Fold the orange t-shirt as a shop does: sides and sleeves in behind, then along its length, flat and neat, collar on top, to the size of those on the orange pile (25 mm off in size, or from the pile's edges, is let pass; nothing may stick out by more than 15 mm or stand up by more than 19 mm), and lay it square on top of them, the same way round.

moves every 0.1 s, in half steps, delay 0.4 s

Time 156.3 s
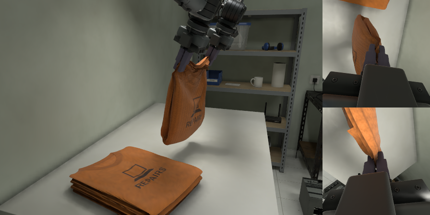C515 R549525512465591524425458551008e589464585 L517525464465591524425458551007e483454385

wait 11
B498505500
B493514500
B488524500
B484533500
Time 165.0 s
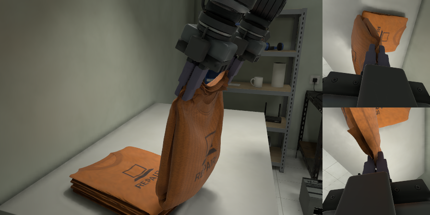C515 R546528424465591524425458551008e586464498 L514528377465591524425458550007e481456297

R495510503 L495510503
R494508505 L494510505
R494508505 L492508506
R488508508497500499500 L490506512
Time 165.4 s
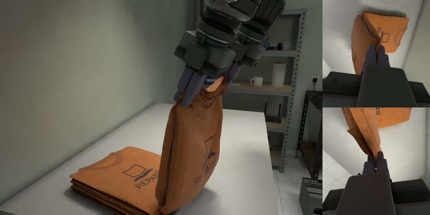C515 R545531425465591524425458551008e586464498 L514531377465591524425458550007e484458295

R482506509 L484504513499500498500e566538461
R479504516499500498500 L479504516e592546452
R474502516499498498500 L473506514499500498500
R470504520499498498500 L465504520499500498500
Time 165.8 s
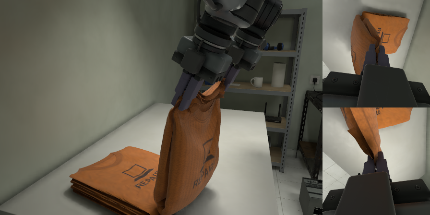C515 R544534426465591524425458551008e587465497 L512534378465591524425458550007e489461292

R468504521499500498500 L465504520
R471504522498500496500 L465504520499498498500
R468506521496500497500 L464504521499498498500
R470510520496500497500 L469508518498500496500
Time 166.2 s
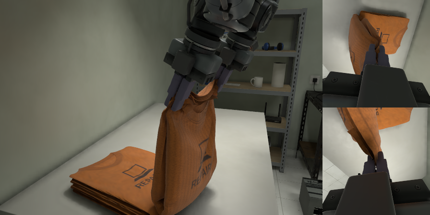C515 R540535428467592523424460551008e596467496 L508535381467591523424460551007e507471283

R471510517498500496500 L471512517496500497500
R471512517498500496500 L471514517495498496500
R472516519498500496500 L472514519497500495500
R473520518497498495500 L475520517496500493500
